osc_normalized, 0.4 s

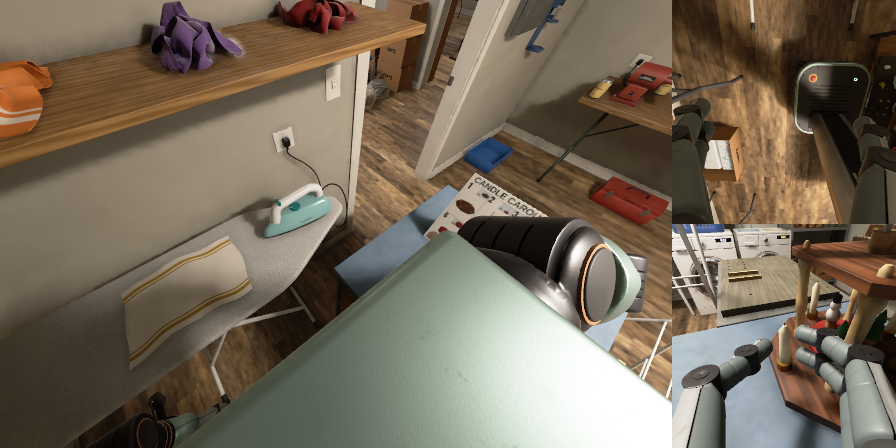R -156 -553 899, -90 31 -29, 31 95 5, 20, tips 0 -19 145, 12 18 147, -12 19 147. L 224 255 925, 1 4 -100, -3 -100 -4, 126, tips 0 75 145, 12 -74 147, -12 -74 147. Base. Camera 106 -46 1598, 45 -35 -82, -61 -79 0

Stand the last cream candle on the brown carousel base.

[0.333, -0.135, 0.151, 0.068, -0.038, 0.411, 0.22, 0.000, -0.083, -0.001, 0.000, 0.087, 0.000, 0.000, 0.091, 0.000, 0.000, 0.000, 0.000, 0.000, 0.000, 0.000, -1.00, 0.000, 0.000, 0.000, 0.000, 0.000, 0.000, 0.000, 0.000, 0.000, 0.000, 0.000, 0.000]
